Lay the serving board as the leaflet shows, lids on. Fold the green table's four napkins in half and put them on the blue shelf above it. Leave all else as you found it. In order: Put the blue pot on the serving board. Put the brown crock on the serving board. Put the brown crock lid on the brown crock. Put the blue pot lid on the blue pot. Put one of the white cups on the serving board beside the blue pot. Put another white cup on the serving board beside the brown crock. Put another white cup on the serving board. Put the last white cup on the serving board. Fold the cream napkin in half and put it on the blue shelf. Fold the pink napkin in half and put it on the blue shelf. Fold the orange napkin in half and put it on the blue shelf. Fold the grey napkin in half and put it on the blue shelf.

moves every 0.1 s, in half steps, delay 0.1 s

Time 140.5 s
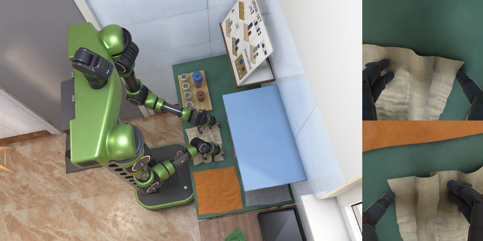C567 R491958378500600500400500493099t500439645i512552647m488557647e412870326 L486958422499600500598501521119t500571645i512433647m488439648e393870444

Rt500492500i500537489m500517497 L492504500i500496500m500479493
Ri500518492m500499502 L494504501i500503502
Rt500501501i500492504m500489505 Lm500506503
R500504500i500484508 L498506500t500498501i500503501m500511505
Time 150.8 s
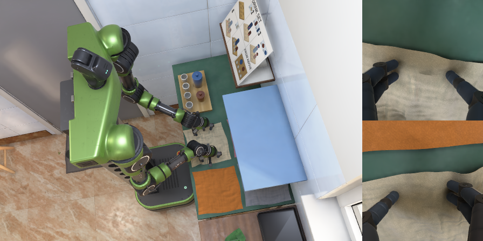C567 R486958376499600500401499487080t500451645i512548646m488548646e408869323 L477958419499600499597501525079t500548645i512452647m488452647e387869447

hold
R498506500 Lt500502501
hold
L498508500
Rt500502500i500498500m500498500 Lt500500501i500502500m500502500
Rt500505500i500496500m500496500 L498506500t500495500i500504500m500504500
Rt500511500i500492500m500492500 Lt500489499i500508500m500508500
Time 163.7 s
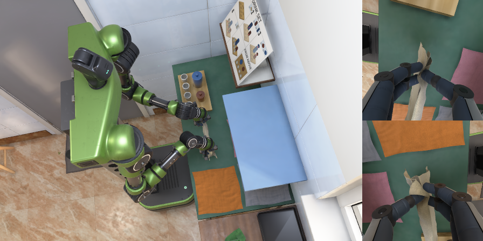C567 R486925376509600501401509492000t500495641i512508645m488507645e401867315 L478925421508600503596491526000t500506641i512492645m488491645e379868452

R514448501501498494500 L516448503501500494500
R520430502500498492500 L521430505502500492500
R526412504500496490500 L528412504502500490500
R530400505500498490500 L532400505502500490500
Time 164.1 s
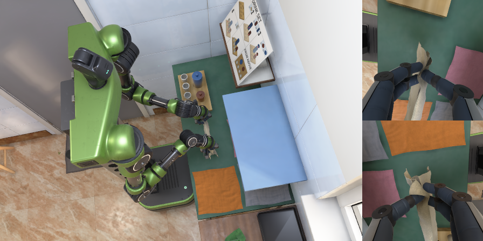C567 R488917377512599501401512492000t500495641i512508645m488507645e401867315 L481917421511599503596488526000t500506641i512492645m488491645e379868451

R532392505500496490500 L532392505503500488500
R532388505501496488500 L532390505505498489500
R530388505501498488500 L530388505505498489500
R528386504501498488500 L528386504505500489500
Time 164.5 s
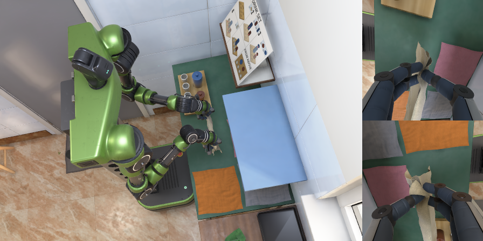C567 R493901378517598502402517490000t500495641i512508645m488507645e404868318 L486901422517598505595482526000t500506641i512492645m488491645e383869450

R522386503501498488500 L522384503503500488500
R518384502501498488500 L518384504503500488500
R512384503501500488500 L514384503503500488500
R510382502503500488500 L510384502503500488500
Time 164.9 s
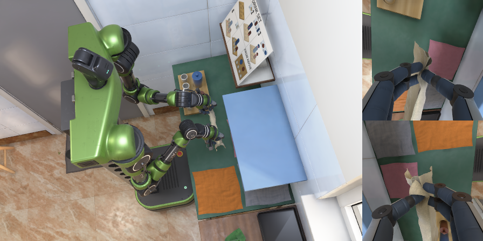C567 R497883378523597503403524489000t500495641i512508645m488507645e408870322 L490883422523597506594476526000t500506641i512492645m488491645e389870447

R508384502502500490500 L508382502503500488500
R510384500500500490500 L508384502502500490500
R514386501501500488500 L512386503505500489500
R520390502501500488500 L520390502505500489500
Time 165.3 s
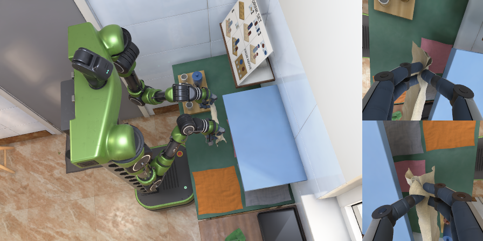C567 R499866379529596504405529489000t500495641i512508645m488507645e415871328 L492866422529596507592470526000t500506641i512492645m488491645e397871443

R532400505501500486500 L534400505505500487500
R546410506502500484500 L546410506505500485500
R564424508502500480500 L563424510506500481500
R580438510503500478500 L579436511507500479500
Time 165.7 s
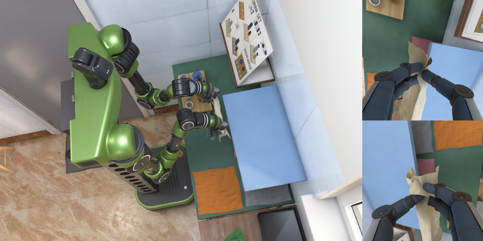C567 R505850379536593504407536489000t500495641i512508645m488507645e425870337 L497850423535593510590463525000t500506641i512492645m488491645e409870437

R592452512503500476500 L592452512507500477500
R600464512505502477500 L599464514507500477500
R604476513505502477500 L605476515509500477500
R607486516508502475500 L607486516511500478500
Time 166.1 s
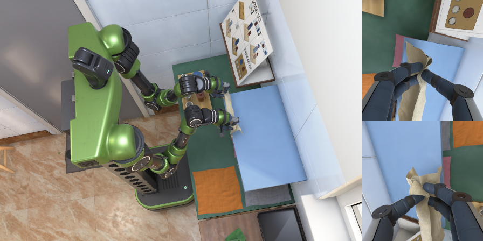C567 R519843382547588506412547491000t500495641i512508645m488507645e433869343 L512843425545588513585453523000t500506641i512492645m488491645e419869434

R609496516508500475500 L609496516511500478500
R611502516510500475500 L611500516513502476500
R612504514510500475500 L611504516513502476500
R612504514510500475500 L613504517513502476500
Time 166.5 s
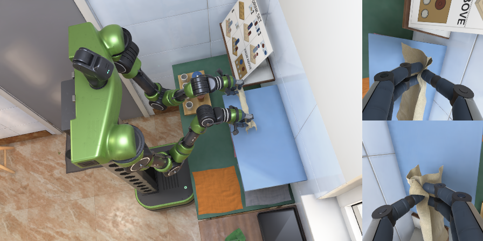C567 R536842384557582509418557493000t500495641i512508645m488507645e439868345 L529842428555582518579442520000t500506641i512492645m488491645e425867433

R611506516510500475500 L613506517511502478500
R611508516510500475500 L613508517511502478500
R611512518509502477500 L611512518513502478500
R609518518511502480500 L609518518513502480500
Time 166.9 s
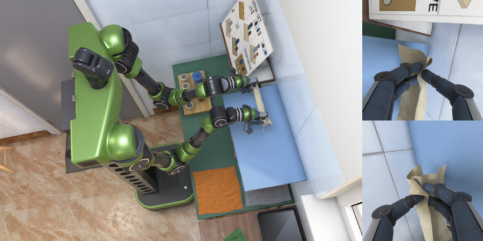C567 R554843387566574512426567496000t500495641i512508645m488507645e444866346 L547842431563574523573433515000t500506641i512492645m488491645e431865433

R603522517510502482500 L601522516512502482500
R593524515508500483500 L593526516509502486500
R575524513507500487500 L575524513509502488500
R557520511505500489500 L557520511
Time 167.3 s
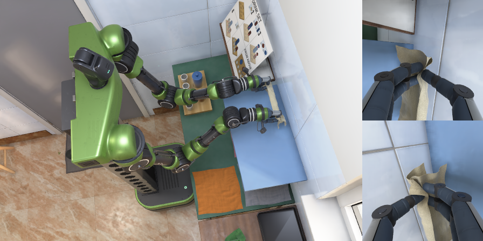C567 R570846390573567515432574500000t500495641i512508645m488507645e450864348 L563845433570567527567426510000t500506641i512492645m488491644e437863433

R534514505 L535514508
hold
R504502501 L504504501500500498500
hold
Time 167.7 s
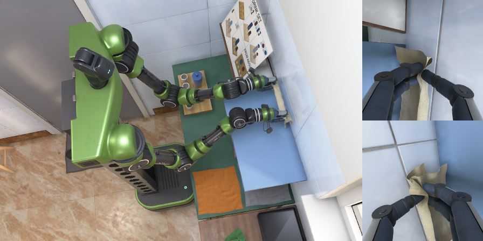C567 R576847391575564516435576502000t500495641i512508645m488507645e453863348 L569847435571564528565424508000t500506641i512492645m488491644e441862433

hold
hold
hold
hold
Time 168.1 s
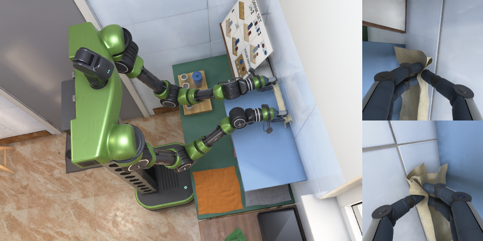C567 R577848391575564516435576502000t500495641i512508645m488507645e453863348 L569847435572564528564424508000t500506641i512492645m488491644e441862433

hold
R498504500 L500502502
R502508500 L502508502
R506516501502500500500 L505514503500502500500
R507520504 L507522504
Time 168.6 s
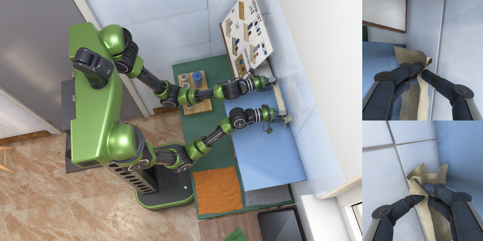C567 R577849391575564516435576502000t500495641i512508645m488507645e453863348 L569848435572564528565424508000t500506641i512492645m488491644e441862433

R507524504 L507526504
R505530505 L505530503500502498500
R498532502 L500532502
R491530502 L492530500500502498500
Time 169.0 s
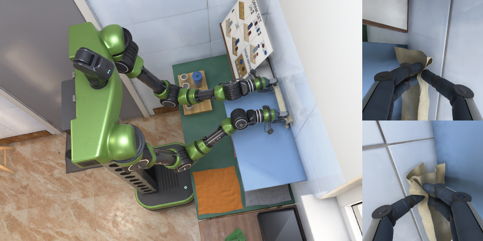C567 R578853391575564517435576502000t500495641i512508645m488507645e453863348 L571853435572564527565424508000t500506641i512492645m488491644e440862433

R482528500 L484530500500502500500
R476526499 L476528499
R470524497498500502500 L472526498498500502500
R468522495 L468522497
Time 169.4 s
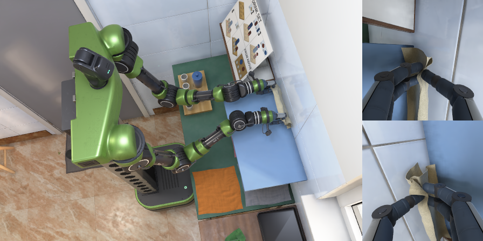C567 R576857391575564517435576502000t500495641i512508645m488507645e450864347 L569857435572564527564424507000t500506641i512492645m488491644e437863434

R466522495 L466520497
R466522495498500502500 L466520497498500502500
R466520497497498503500 L466520497495500503500
R466522497495498503500 L466522497
